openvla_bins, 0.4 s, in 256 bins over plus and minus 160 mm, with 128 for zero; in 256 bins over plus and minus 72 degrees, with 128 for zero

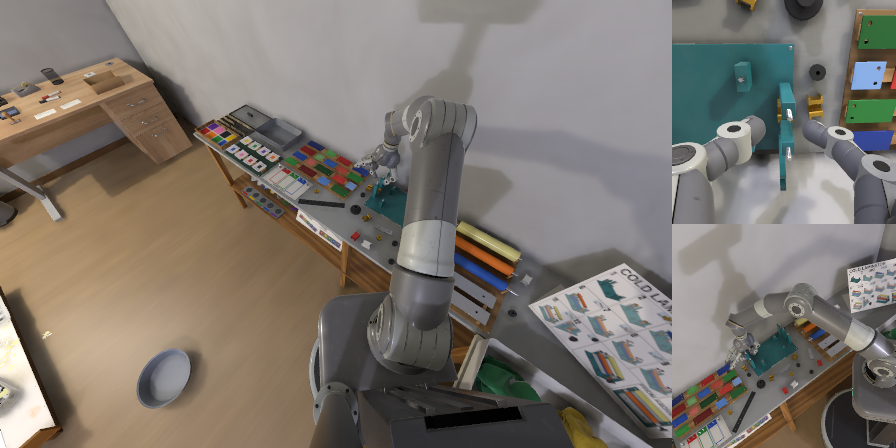R 205 -213 1033, -5 52 85, -74 -59 32, 35, tips 0 -30 176, 30 125 157, 0 28 178, -30 125 157. Base. Camera 897, 0 -54 -84

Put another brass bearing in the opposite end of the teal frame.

102 183 106 126 141 144 59 128 128 128 128 128 128 128 128 128 128 128 128 128 128 128
